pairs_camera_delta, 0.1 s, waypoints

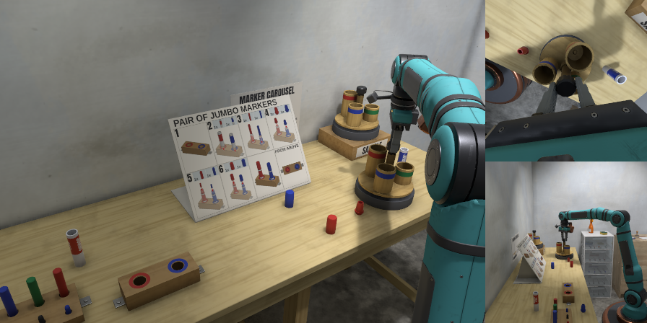R 447 -48 1130, 0 87 49, 27 -47 84, 35. Camera 1483, 0 -87 -49

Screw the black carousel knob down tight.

position x=-1 y=+0 z=+0 rotation rx=-0.2 ry=+43.8 rz=+24.4 grip=-10
